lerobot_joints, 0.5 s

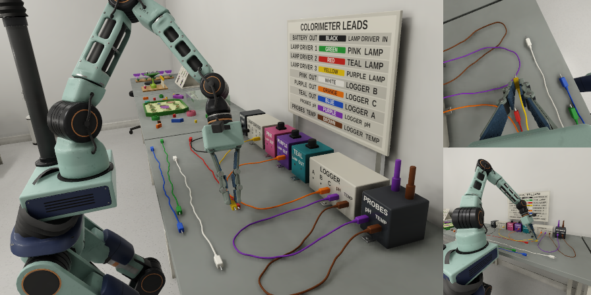R joints -33 33 -59 126 7 29 70, 382 -230 863, -4 -42 -91, -100 9 0, 13. Torso joints 282. Base. Camera 160 -967 1266, 25 91 -33, 95 -29 -7
{"j1.pos": -32.6, "j2.pos": 32.7, "j3.pos": -58.7, "j4.pos": 125.8, "j5.pos": 6.6, "j6.pos": 29.1, "j7.pos": 69.9, "grip.pos": 9, "t1.pos": 282.4, "forward.pos": 0.0, "left.pos": 0.0, "turn_left.pos": 0.0}

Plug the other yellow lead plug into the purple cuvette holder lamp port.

{"j1.pos": -40.8, "j2.pos": 29.0, "j3.pos": -54.7, "j4.pos": 126.4, "j5.pos": 1.6, "j6.pos": 24.7, "j7.pos": 64.0, "grip.pos": 0, "t1.pos": 282.4, "forward.pos": 0.1, "left.pos": 0.0, "turn_left.pos": 0.0}
